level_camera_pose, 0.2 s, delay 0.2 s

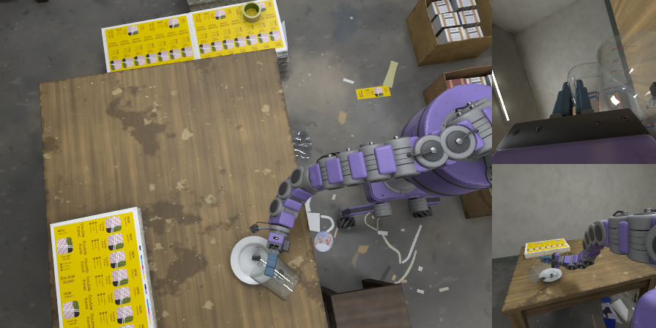R 74 1373 -65, -25 -8 -97, 14 98 -12, 12. Base. Camera 1561, 0 98 21, 100 0 0
R518843234475492403514598488012 B500500500

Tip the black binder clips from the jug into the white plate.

R518843234475491404516598487000
